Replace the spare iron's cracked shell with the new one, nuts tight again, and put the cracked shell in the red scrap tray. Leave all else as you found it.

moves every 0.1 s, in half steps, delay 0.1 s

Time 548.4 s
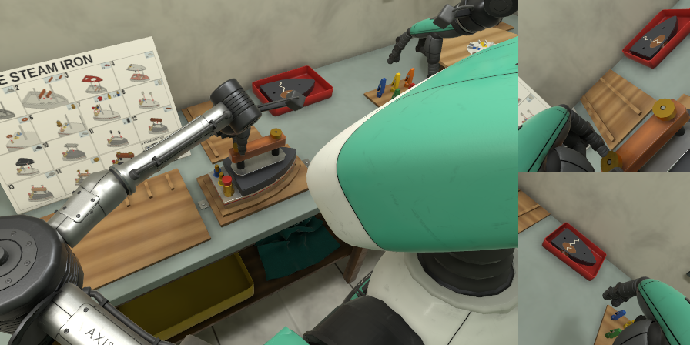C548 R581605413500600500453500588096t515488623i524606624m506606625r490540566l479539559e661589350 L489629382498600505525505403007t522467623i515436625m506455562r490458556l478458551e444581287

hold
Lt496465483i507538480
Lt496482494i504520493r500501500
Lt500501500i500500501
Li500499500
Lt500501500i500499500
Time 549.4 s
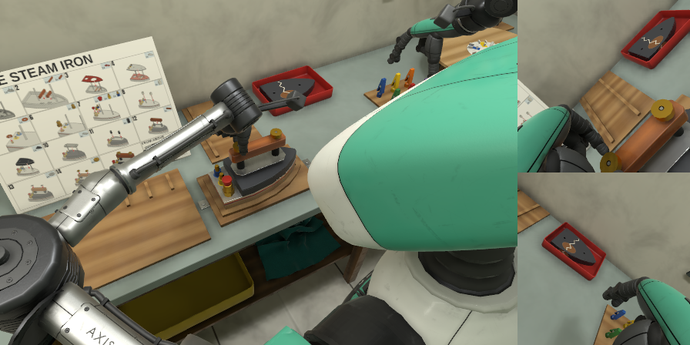C548 R582605413500600500453500588096t515488623i524606624m506606625r490540566l479539559e661589350 L489629382498600505525505403015t522473623i515431625m506455563r490458556l478458551e444581287

Lt494504501i500497500m500500506r500501507l500502504
Li500500501m500500506r500501505l501502506
L500500500500516500500m500500505
L502500501500540500500m500501504r500500502l501500504
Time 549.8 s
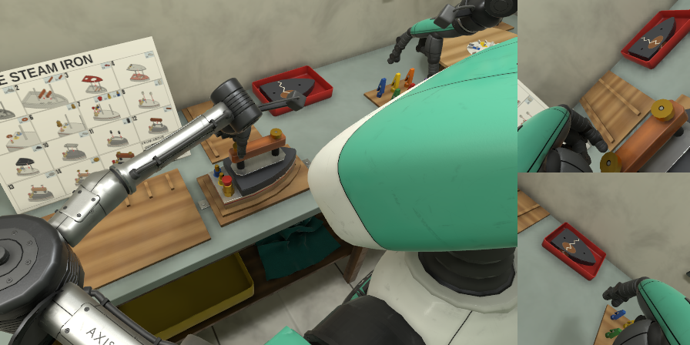C548 R582605413500600500453500588096t515488623i524606624m506606625r490540566l479539559e661589350 L489629382498600505521505402020t516477624i515428626m506456571r490460563l479461557e443581286

L500498500500558500500t499500500m500500502r500500502l500500502
L500498500500566500500m500500502r500500502
L498500499501550498500r500500502
L500500500501524498500
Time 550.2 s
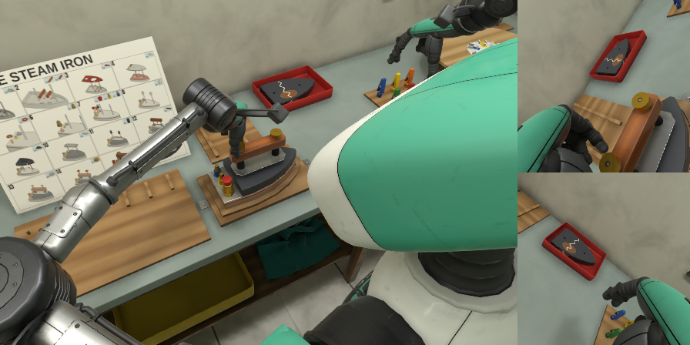C548 R582605413500600500453500588096t515488623i524606624m506606625r490540566l479539559e661589350 L490628382500600505481505402019t515477624i515429626m506456574r490460565l479461559e441586283

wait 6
L500500500
hold
hold
L501500498i500503499
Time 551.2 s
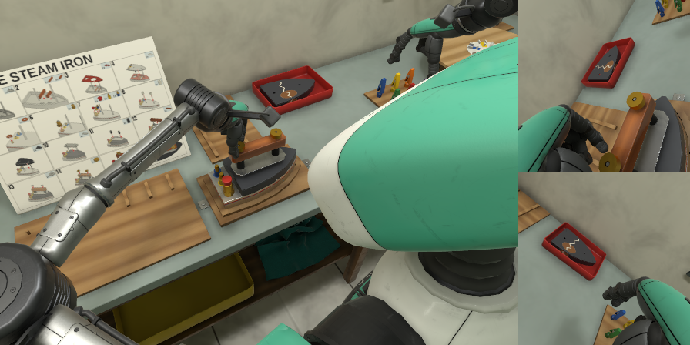C548 R582605413500600500453500588096t515488623i524606624m506606625r490540566l479539559e661589350 L490629382501600505479505402019t515477624i515429626m506456574r490460566l479461559e440586283

Lt500495500i500507499
Lt500490500
Lt500496500
L500500500t500496500i500499500
Lt500500499i500502500
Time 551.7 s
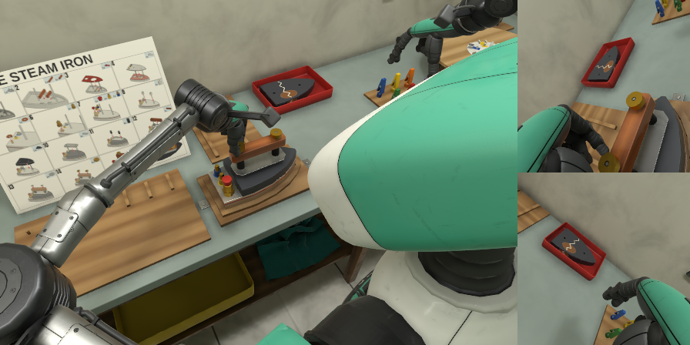C548 R582605413500600500453500588096t515488623i524606624m506606625r490540566l479539559e661589350 L490629382501600505479505402008t515469624i515435625m507456573r490460565l478461559e440586282

Lt502483495i503518495m500500498r500500498l500500499
Lt504469487i506532486m500500497r500500497l501500497
Lt505461480i508539479m500500497
Lm500500497r500500497
Lm500500497r500500497l501499498
Lm500500497l501500498
Lm500500497r500500497l500500498
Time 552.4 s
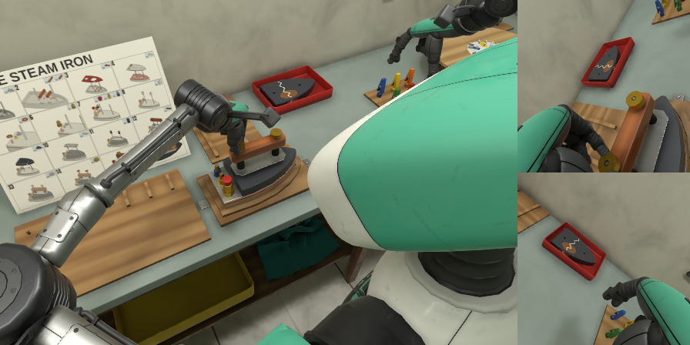C548 R582605413500600500453500588096t515488623i524606624m506606625r490540566l479539559e661589350 L490629382501600505479505402007t516468623i515436625m507456568r490460561l480461555e440586282

Lt504464482i507537481m500500497l500500498
L500498500500506500500t505463481i508538480m500500497r500500497l500500498
L497498501500516500500e500500500
L497498501500522500500m500500497r499499498l500499498
L500498500500522500500
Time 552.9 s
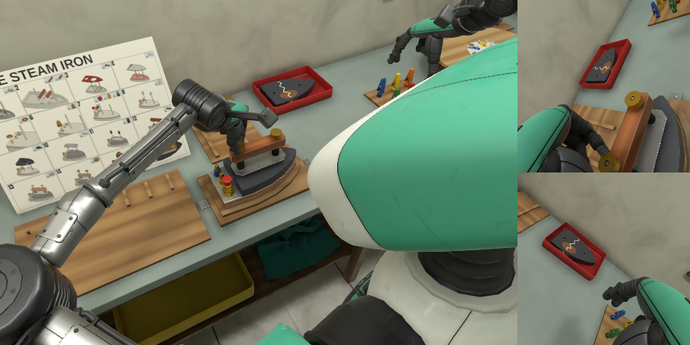C548 R582605413500600500453500588096t515488623i524606624m506606625r490540566l479539559e661589350 L489629382501600505472505404007t517468624i515436625m507456565r491460558l479461553e440586282

L500498500500522500500
L500500500500522500500t501462480i508538479m500499499r500499499l500499499
L502500501500518500500
hold
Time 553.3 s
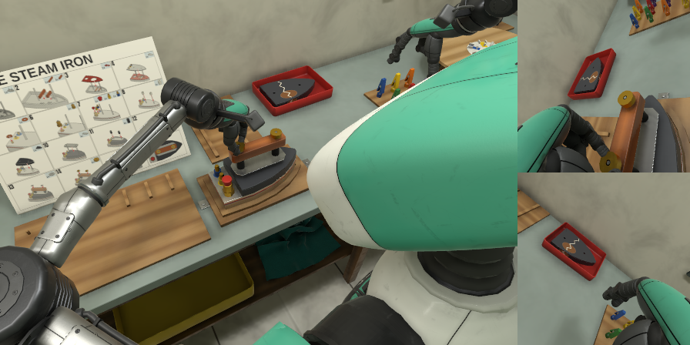C548 R582605413500600500453500588096t515488623i524606624m506606625r490540566l479539559e661589350 L489629382502600505458505410007t520468623i515436625m507455563r490459557l478459551e440589283

Lt498463481r500498499l500499500
L503498499
hold
L503498499500502500500
L503498499500508500500
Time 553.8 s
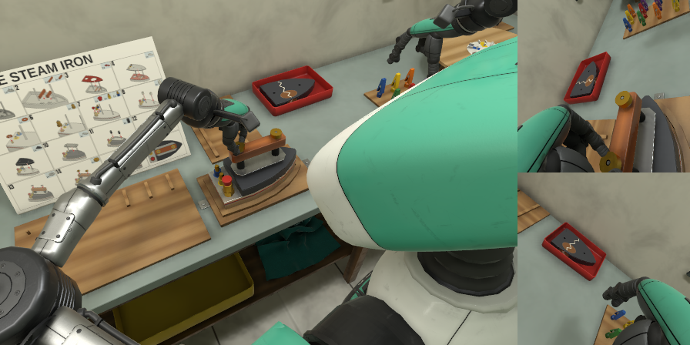C548 R582605413500600500453500588096t515488623i524606624m506606625r490540566l479539559e661589350 L489629382502600504455505411007t520468623i515436625m507455563r490457556l478458551e440589283

L503500499500512500500
L503500499500516500500t497463481i508539479
L503498499500514500500
L503498499501510498500t495463481
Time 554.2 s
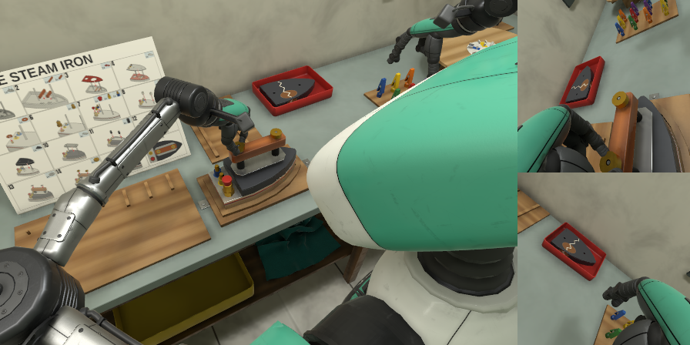C548 R582605413500600500453500588096t515488623i524606624m506606625r490540566l479539559e661589350 L489629382502600504448505415007t521468623i515436625m507455563r490457556l478458551e441590284

hold
hold
hold
L503500499500508500500t494463481i508540478
L503500499500514500500
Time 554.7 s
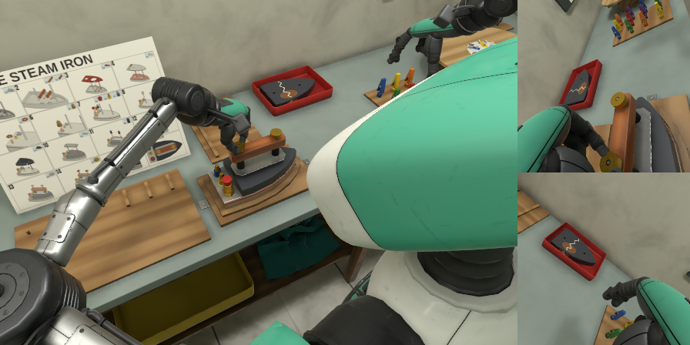C548 R582605413500600500453500588096t515488623i524606624m506606625r490540566l479539559e661589350 L489629382503600505446505416007t521468623i515436625m507455563r490457556l478458551e441591284

L504500499500516500500
L504500499500516500500t492463481
hold
hold
